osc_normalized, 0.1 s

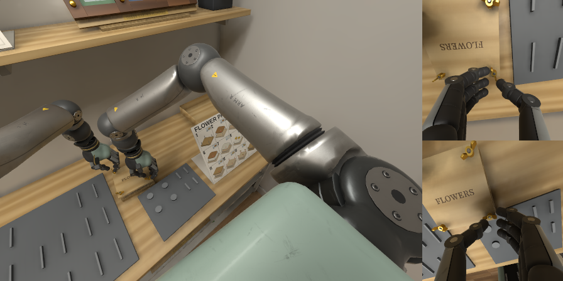R 551 0 94, 0 0 -100, -17 -99 0, 13, tips 0 -17 145, 23 15 147, 0 14 146, -23 15 147. L 677 126 93, 1 0 -100, 14 99 0, 12, tips 0 16 145, 23 -14 146, 0 -14 146, -23 -14 146. Base. Head -34 49. Camera 121 -45 692, 54 -37 -75, -56 -83 0

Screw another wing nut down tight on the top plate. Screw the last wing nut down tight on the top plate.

[-0.001, 0.009, -0.004, 0.000, 0.002, -0.291, 0.79, 0.000, 0.000, 0.000, 0.000, 0.000, 0.000, 0.000, 0.000, 0.000, 0.000, 0.000, 0.000, -0.001, 0.007, -0.004, -0.001, 0.000, -0.011, 0.80, 0.000, 0.000, 0.000, 0.000, 0.000, 0.000, 0.000, 0.000, 0.000, 0.000, 0.000, 0.000, 0.000, 0.000, 0.000, 0.000, 0.000]
